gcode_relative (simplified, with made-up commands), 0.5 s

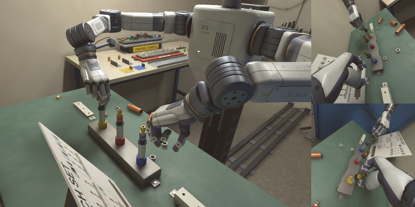R 579 -106 154, 0 0 -100, 9 100 0, 20, tips 14 29 125, 24 64 126, 7 64 125, -10 40 66, -21 39 59. L 572 219 172, 0 0 -100, -35 94 0, 29, tips 15 -25 124, 24 -69 125, 6 -69 125, -10 -41 66, -21 -39 60. Base. Camera 879 488 502, -60 -64 -48, -75 66 7

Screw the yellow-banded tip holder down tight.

T1 G91 G1 X0.1 Y0.2 Z-0.1 A0.1 B0.2 C44.8 S20.1
T2 G91 G1 X0.0 Y0.0 Z0.0 A0.0 B0.0 C0.0 S29.0
